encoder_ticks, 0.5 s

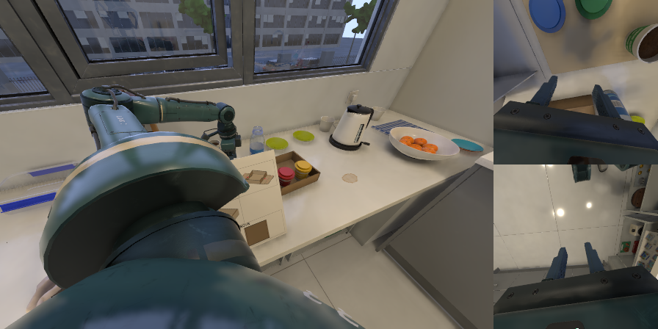R joints 97 59 -96 123 93 -88 63, 379 -228 206, 1 0 -100, 0 100 0, 34. L joints 74 106 -90 101 95 -69 -38, 290 570 129, 9 -5 -99, 51 86 0, 68. Torso joints 375. Base. Head 60 40. Camera 71 74 562, 38 66 -64, 87 -50 0
3157,2724,958,3444,3108,1043,2764,34,2896,3254,1019,3192,3132,1259,1618,68,375,0,0,2048,2733,2504

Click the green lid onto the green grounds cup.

3157,2724,958,3444,3108,1043,2764,34,2854,3373,960,3148,3159,1299,1431,68,375,0,0,2048,2733,2504
